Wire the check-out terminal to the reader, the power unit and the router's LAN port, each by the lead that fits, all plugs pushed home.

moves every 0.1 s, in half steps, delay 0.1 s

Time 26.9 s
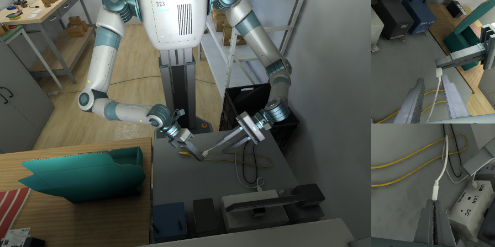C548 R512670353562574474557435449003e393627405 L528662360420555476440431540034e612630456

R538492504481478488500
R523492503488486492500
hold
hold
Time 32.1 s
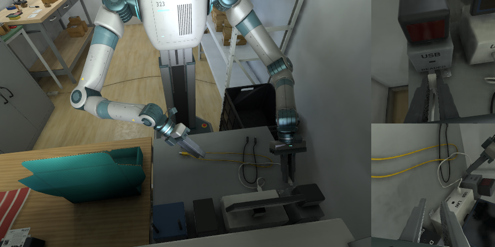C548 R509664353569568475557428461028e386624405 L599687332507577436401500489015e614629459

hold
hold
L498498498
L497496495
L496496493
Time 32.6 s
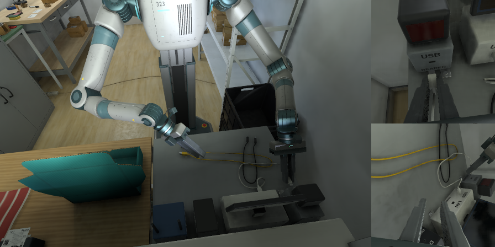C548 R509663353569568475557428461028e386624405 L599687332507577436401500489015e614629458

L496494491
L495496489
L497496488
L497498488
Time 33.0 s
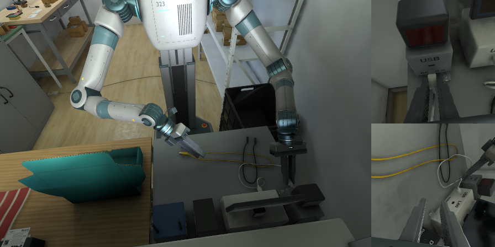C548 R509663353569568475557428461028e386624405 L599687330507577436401500489015e613629457

L500496490
L500496490
L500496490
L500498490
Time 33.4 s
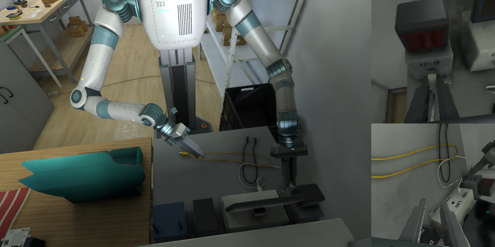C548 R509663353569568475557428461028e386624405 L599687328507577436401500489015e612629454

L500498490
L500496490
L499496488
L499496486
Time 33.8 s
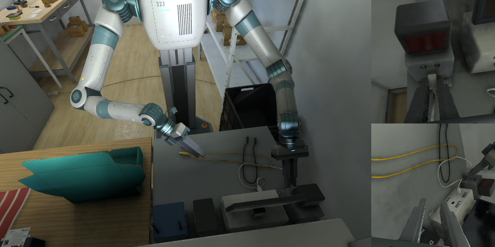C548 R509663353569568475557428461028e386624405 L599687327507577437401500489015e611629453

L501496485
L501496485
L500496484
L501496485
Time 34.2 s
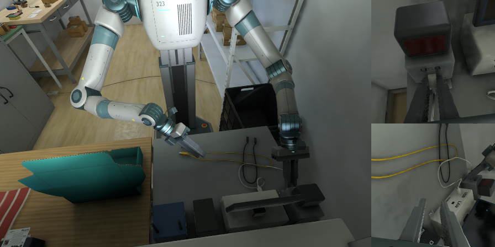C548 R509663353569568475557428461028e386623405 L599687325507577437401500489015e611629452

L501496485
L500496484
L502496481
L500500500500500500500
